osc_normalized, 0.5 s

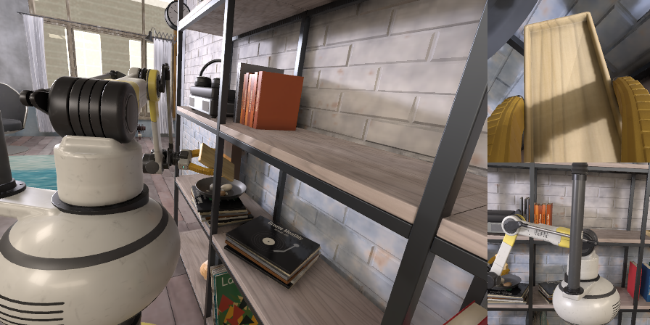R 661 -117 249, 15 -99 0, 78 12 62, 96. Camera -421 -318 572, 96 6 -28, 9 -99 10

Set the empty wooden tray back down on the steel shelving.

[-0.085, 0.052, 0.041, 0.051, -0.055, 0.001, -0.55]
